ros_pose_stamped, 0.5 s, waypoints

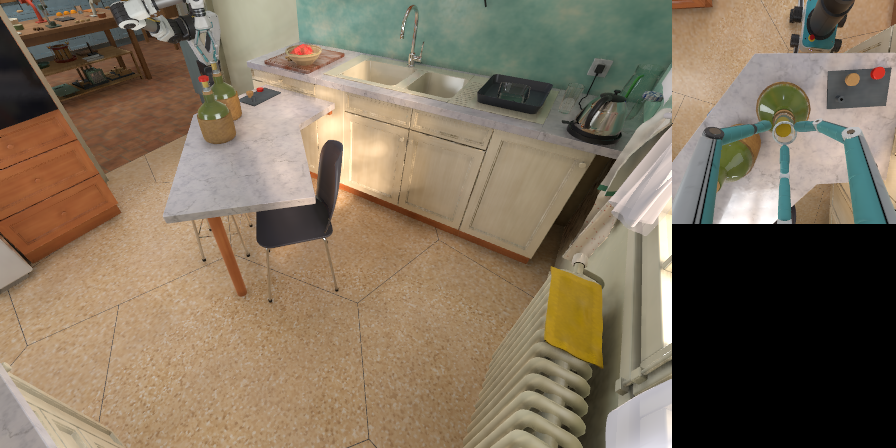R 500 -213 1093, 1 2 -100, 41 91 2, 38, tips 0 -29 201, 22 12 198, -19 12 198. Base. Camera 2306 -1116 1639, -51 52 -69, 72 69 -2
pose: {position: {x: 0.5003, y: -0.2126, z: 1.0925}, orientation: {x: 0.211, y: 0.977, z: 0.009, w: 0.001}}
gripper: {position: 0.0385}
thumb: {thumb_x: 0.0000, thumb_y: -0.0288, thumb_z: 0.2013}
index: {index_x: 0.0221, index_y: 0.0117, index_z: 0.1979}
middle: {middle_x: -0.0195, middle_y: 0.0124, middle_z: 0.1984}
base: {forward: 0.0000, left: 0.0000, turn_left: 0.000}

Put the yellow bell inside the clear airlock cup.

pose: {position: {x: 0.5009, y: -0.2127, z: 1.0924}, orientation: {x: 0.211, y: 0.977, z: 0.006, w: -0.001}}
gripper: {position: 0.0532}
thumb: {thumb_x: 0.0000, thumb_y: -0.0495, thumb_z: 0.2030}
index: {index_x: 0.0236, index_y: 0.0129, index_z: 0.1986}
middle: {middle_x: -0.0214, middle_y: 0.0124, middle_z: 0.1992}
base: {forward: 0.0000, left: -0.0001, turn_left: 0.000}
